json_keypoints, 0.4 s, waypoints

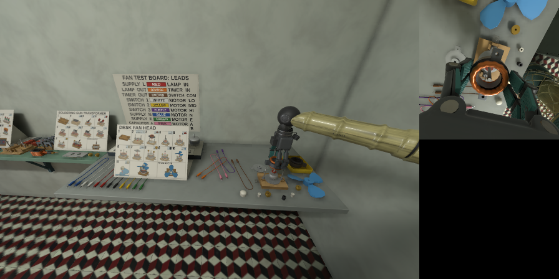R 719 -332 142, 0 0 -100, -100 6 0, 74. Base. Camera 142 0 556, 89 1 -46, 1 -100 0
{"arm": {"points": [718.7, -331.2, 262.1, 765.9, -334.3, 142.3, 672.5, -329.1, 141.9]}, "base": [0.0, 0.0, 0.000]}

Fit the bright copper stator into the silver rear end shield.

{"arm": {"points": [718.4, -332.0, 243.2, 760.9, -334.6, 123.4, 677.2, -330.0, 122.9]}, "base": [0.2, 0.0, 0.000]}
